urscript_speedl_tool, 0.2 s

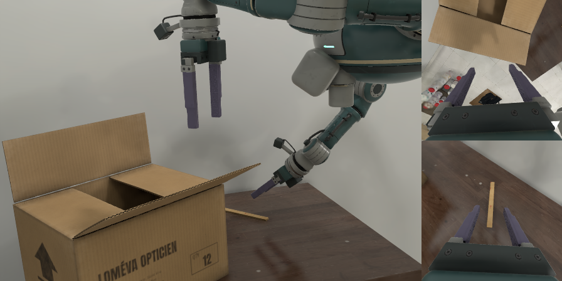R 122 499 1359, -62 63 47, 60 0 80, 55. L -20 165 857, -1 100 2, 45 -2 89, 80. Camera 590, -1 24 97, 100 6 0

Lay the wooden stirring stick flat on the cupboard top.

speedl(in_tool([0.015, -0.002, -0.031, 0.00, 0.00, 0.00]), a=5) # right
rq_move(79) # right
speedl(in_tool([0.000, 0.000, 0.000, 0.00, 0.00, 0.00]), a=5) # left
rq_move(0) # left
